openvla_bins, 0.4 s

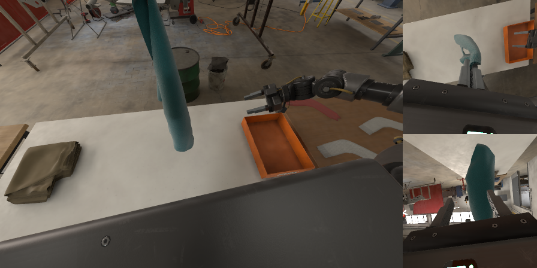R 212 -133 605, -89 21 41, 0 89 -46, 70. L -127 -294 251, 7 30 95, 96 24 -15, 3. Base. Head -12 58. Camera 778, 0 -53 -85

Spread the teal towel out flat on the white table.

128 128 128 128 128 128 162 128 128 128 128 128 128 1 128 128 128 128 128
